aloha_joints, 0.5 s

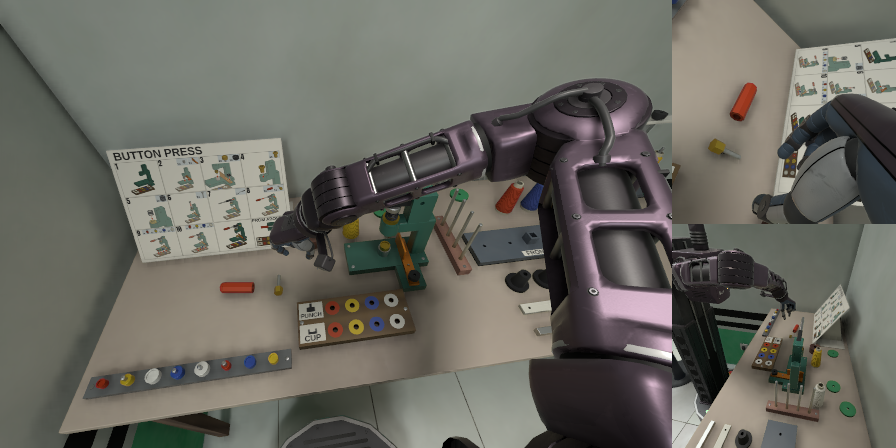R joints 106 29 -116 119 66 -41 29, 440 21 178, 15 -13 -98, 35 93 -6, 21, tips 13 16 104, 13 63 105, 6 36 62, -9 33 56, -18 33 50. Torso joints 682. Base. Camera 129 -13 602, 66 -9 -75, -14 -99 0
[1.842, 0.513, -2.017, 2.080, 1.156, -0.716, 0.511, 0.26, 0.013, 0.016, 0.104, 0.013, 0.063, 0.105, 0.006, 0.036, 0.062, -0.009, 0.033, 0.056, -0.018, 0.033, 0.050, 0.682, 0.000, 0.000, 0.000]

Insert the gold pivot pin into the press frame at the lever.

[1.673, 0.284, -2.107, 1.823, 1.199, -0.511, 0.158, 0.26, 0.012, 0.016, 0.104, 0.013, 0.063, 0.105, 0.006, 0.037, 0.062, -0.009, 0.034, 0.056, -0.018, 0.032, 0.050, 0.686, 0.000, 0.000, 0.000]
